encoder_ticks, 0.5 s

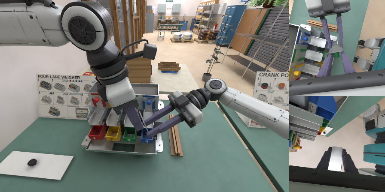R joints 74 31 -76 87 137 -71 105, 392 49 1054, -45 78 -42, -87 -50 0, 36. L joints 124 41 -99 120 114 -75 17, 372 83 1107, 12 -22 -97, -87 -49 0, 31. Torso joints 392. Base. Head 11 37. Camera 155 17 1375, 78 15 -60, 19 -98 0
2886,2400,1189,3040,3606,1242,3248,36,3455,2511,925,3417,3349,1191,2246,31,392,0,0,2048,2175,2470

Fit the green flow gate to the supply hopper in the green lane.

2886,2400,1189,3039,3606,1242,3248,30,3456,2511,926,3417,3350,1190,2246,20,392,0,0,2048,2174,2470
